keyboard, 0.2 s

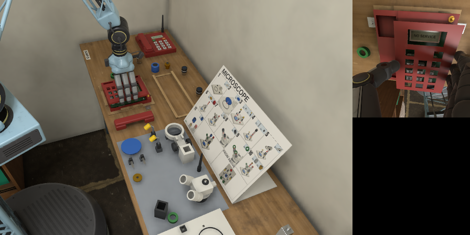R -201 854 1012, -4 100 8, 39 9 -91, 110, tips 0 -37 174, 30 97 175, 0 97 175, -30 96 175. Base. Camera 933, 4 72 69, 100 -5 0

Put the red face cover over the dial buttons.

> f1 x15
